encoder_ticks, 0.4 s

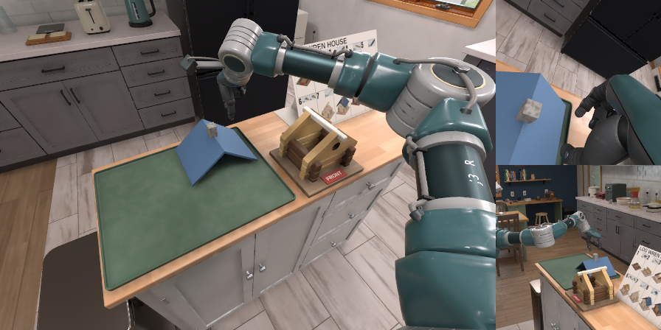R joints 100 42 -93 90 67 -71 55, 661 -145 1104, 1 -1 -100, 100 -4 1, 24, tips 15 20 124, 15 74 126, 6 43 74, -10 40 66, -21 39 59. Torso joints 729. Base. Head -18 46. Camera 130 -29 1451, 65 -21 -73, -31 -95 0
3187,2522,992,3071,2814,1242,2668,24,15,20,124,15,74,126,6,43,74,-10,40,66,-21,39,59,729,0,0,2048,1843,2575

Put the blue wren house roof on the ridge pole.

3156,2458,1006,2998,2861,1316,2534,23,15,20,124,15,74,126,6,44,74,-10,40,66,-21,39,60,729,0,0,2048,1843,2575
